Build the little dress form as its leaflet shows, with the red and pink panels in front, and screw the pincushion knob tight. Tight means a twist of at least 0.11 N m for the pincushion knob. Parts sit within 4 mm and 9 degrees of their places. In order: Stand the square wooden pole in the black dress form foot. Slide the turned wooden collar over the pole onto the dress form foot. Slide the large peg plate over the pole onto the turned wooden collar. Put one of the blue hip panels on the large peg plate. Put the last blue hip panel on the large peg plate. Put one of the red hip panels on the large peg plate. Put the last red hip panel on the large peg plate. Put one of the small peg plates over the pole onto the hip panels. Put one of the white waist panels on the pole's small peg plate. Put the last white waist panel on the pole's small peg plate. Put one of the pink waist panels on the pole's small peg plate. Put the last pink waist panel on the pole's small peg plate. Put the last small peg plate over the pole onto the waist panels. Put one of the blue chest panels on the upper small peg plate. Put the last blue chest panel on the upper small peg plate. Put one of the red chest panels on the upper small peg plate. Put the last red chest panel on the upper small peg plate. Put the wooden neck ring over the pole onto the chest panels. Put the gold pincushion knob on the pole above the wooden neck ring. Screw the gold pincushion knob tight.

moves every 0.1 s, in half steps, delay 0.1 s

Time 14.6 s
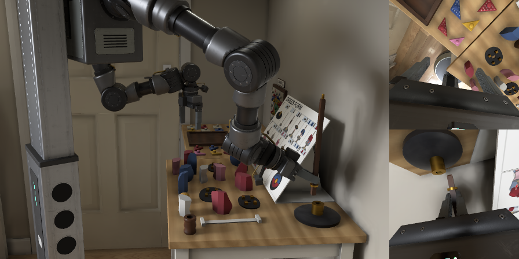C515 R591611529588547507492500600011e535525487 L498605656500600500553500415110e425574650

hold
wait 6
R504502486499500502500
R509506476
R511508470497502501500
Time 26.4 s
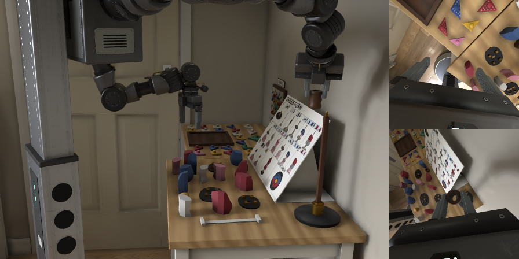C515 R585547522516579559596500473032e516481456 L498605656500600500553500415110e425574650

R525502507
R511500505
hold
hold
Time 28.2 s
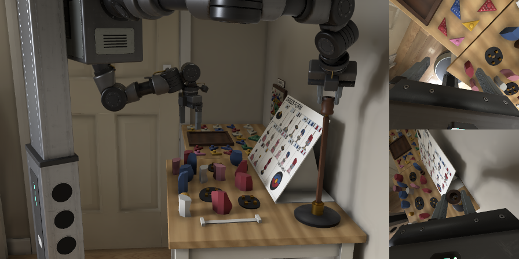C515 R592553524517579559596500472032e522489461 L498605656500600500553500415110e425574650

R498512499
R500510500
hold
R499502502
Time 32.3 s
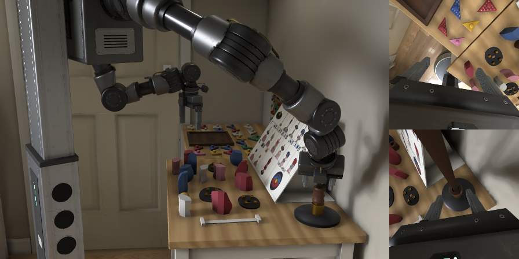C515 R588610518517580558596500472056e525514469 L498605656500600500553500415110e425574650

R390522514493494501500
R394524526493494501500
R397522538492494503500
R399522548492494503500
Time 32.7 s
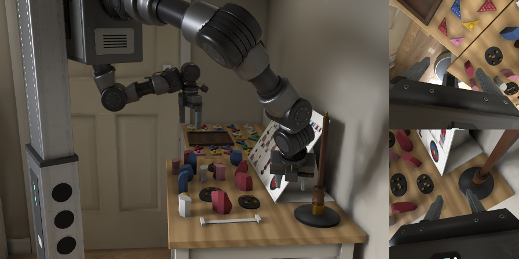C515 R567612519515583554597499476056e519507461 L498605656500600500553500415110e425574650

R400520555492494503500
R403520559492494503500
R404518562492494503500
R405518560492492503500e499532511
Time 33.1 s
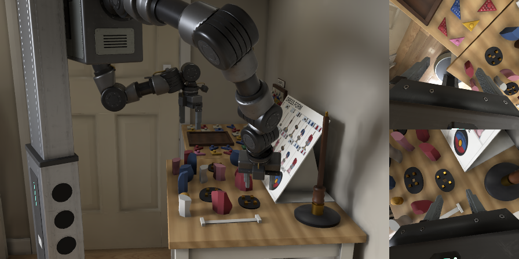C515 R545617531511586549598499480056e517510461 L498605656500600500553500415110e425574650

R406518561493492501500e500538515
R411518560493494501500
R413518555492496503500
R426514547493496501500
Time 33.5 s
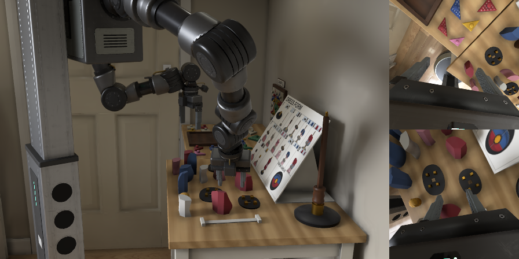C515 R529620542508589546599499484056e517516463 L498605656500600500553500415110e425574650

R447508533496496500500
R464506521497496501500
R482504511
R490504507
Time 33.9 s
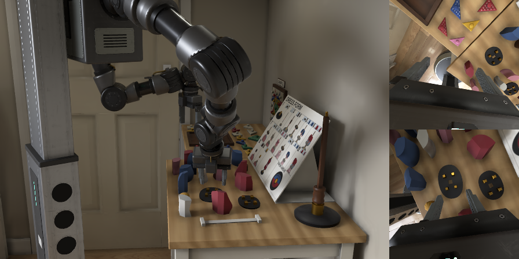C515 R517622549506590542599500486056e516524466 L498605656500600500553500415110e425574650

R497502503
hold
hold
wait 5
R501516507
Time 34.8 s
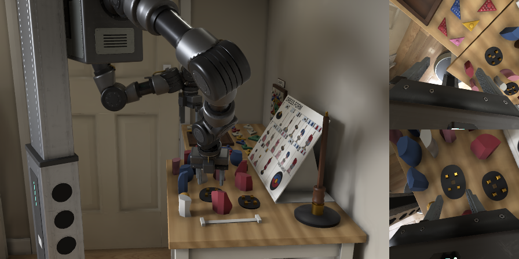C515 R516623550506590542599500487056e515525467 L498605656500600500553500415110e425574650

R501534516
R501548522
R502552525
R502542521
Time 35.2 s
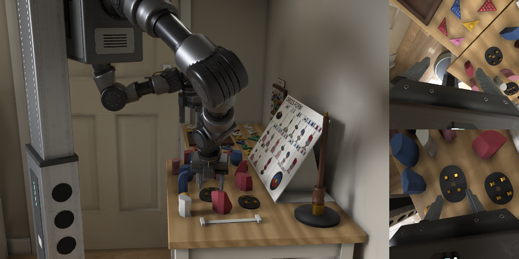C515 R516630553506590542599500487056e514533471 L498605656500600500553500415110e425574650

R502528514
R502514505
hold
hold
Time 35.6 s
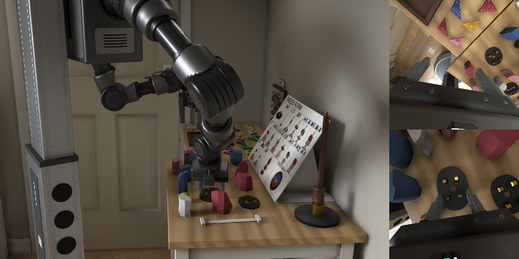C515 R516635556506590542599500487056e513536473 L498605656500600500553500415110e425574650

hold
R500500500497500501475
hold
R499500502500500500500
hold
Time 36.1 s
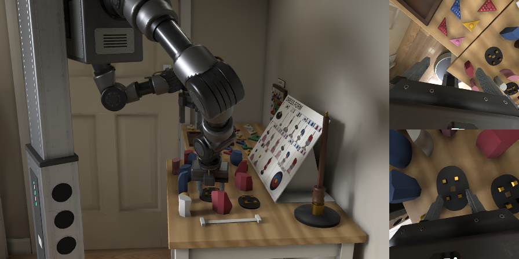C515 R516635556505591541599500487051e514537473 L498605656500600500553500415110e425574650

hold
hold
R500500500500500500491
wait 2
R500482500
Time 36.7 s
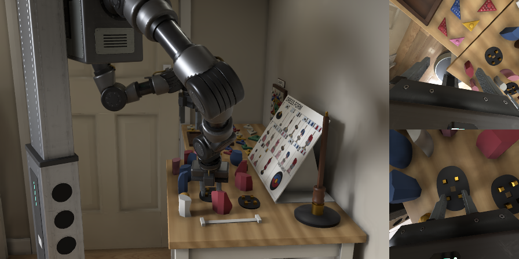C515 R516635556505591542599500487037e514537473 L498605656500600500553500415110e425574650

R503462497
R520436489500498500500
R537418482
R552412473500496500500
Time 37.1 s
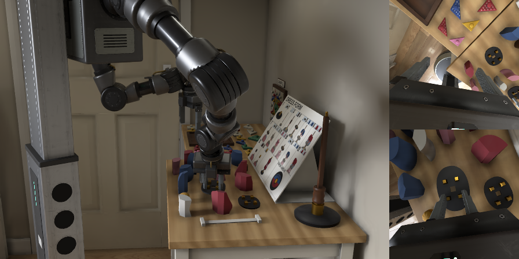C515 R520624554505591542599500488037e517528470 L498605656500600500553500415110e425574650

R561412468500494500500
R565414464499494502500
R567414465500494500500
R567414465500494500500
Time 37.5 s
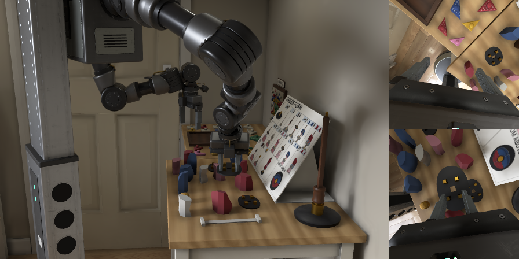C515 R531608548504591542600500491037e521515466 L498605656500600500553500415110e425574650

R566414466500494500500
R564414466499494502500
R564416466500494500500
R567416465500494500500
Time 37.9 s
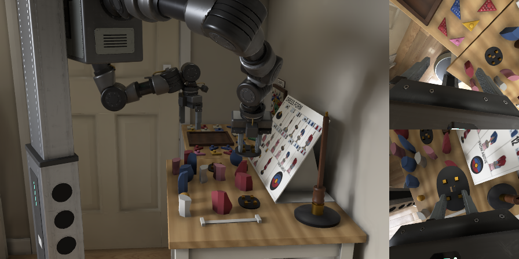C515 R544591541502591542600500495037e522500462 L498605656500600500553500415110e425574650

R567416465500494500500
R566416466500494500500
R570416468500494500500
R575420471500494500500
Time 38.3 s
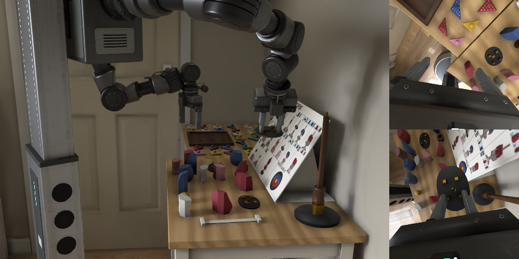C515 R558574533500591542600500499037e521490460 L498605656500600500553500415110e425574650

R581426473
R588432476500496500500
R589438479500494500500e548526544
R572452487e545516545
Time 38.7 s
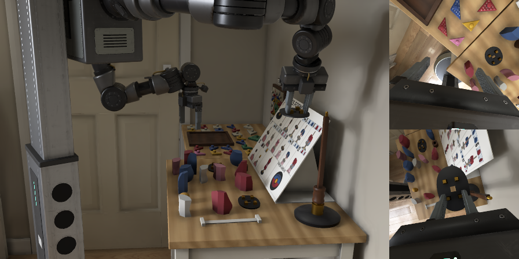C515 R574559527499590543600500503037e524492462 L498605656500600500553500415110e425574650

R558464494498496499500e540488538
R545474494498496499500e534474531
R538476493e527466523
R531480494e522472519
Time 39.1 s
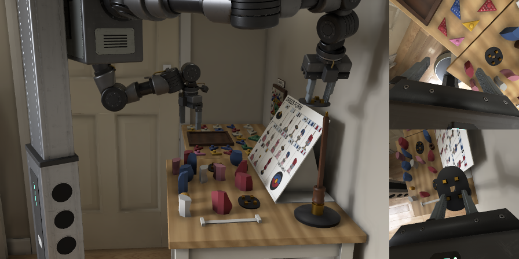C515 R586551525497590543600500506037e532491470 L498605656500600500553500415110e425574650

R522486495e514482513
R512492497e507488508
Le500500500
hold
